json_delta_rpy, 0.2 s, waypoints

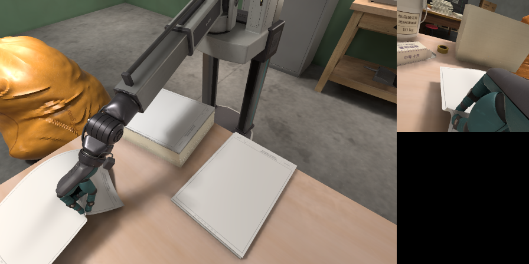R 930 225 105, 24 31 -92, 92 -37 11, 0, tips 15 37 121, 18 51 120, 7 32 70, -8 29 64, -17 31 57. Camera 903 603 656, -52 -43 -74, -64 77 0

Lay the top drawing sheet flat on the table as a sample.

{"arm": {"position": {"x": -1.0, "y": 14.6, "z": -47.4}, "rotation": {"roll": 0.3, "pitch": -0.5, "yaw": 0.4}, "thumb": {"thumb_x": 2.0, "thumb_y": 22.6, "thumb_z": -10.1}, "index": {"index_x": 3.6, "index_y": -22.1, "index_z": -11.1}, "middle": {"middle_x": 0.0, "middle_y": 0.0, "middle_z": -0.1}, "ring": {"ring_x": -0.3, "ring_y": -0.5, "ring_z": -0.2}, "little": {"little_x": 0.5, "little_y": 0.0, "little_z": 0.5}}}
